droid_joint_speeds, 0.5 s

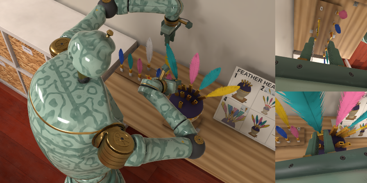R joints 69 15 -85 119 45 -111 -88, 472 43 304, 82 24 -52, 45 -83 33, 13. L joints 97 38 -90 72 128 -111 8, 570 275 311, -1 -1 -100, -88 -47 1, 34. Torso joints 384. Base. Camera -150 -782 1546, 28 55 -79, 89 -46 0

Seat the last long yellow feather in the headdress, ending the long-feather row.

[0.00, 0.00, 0.00, 0.00, 0.00, 0.00, 0.00, 1.00, -0.25, -0.05, 0.03, -0.11, -0.27, 0.26, -0.18, 0.69, 0.000, 0.000, 0.000, 0.000]
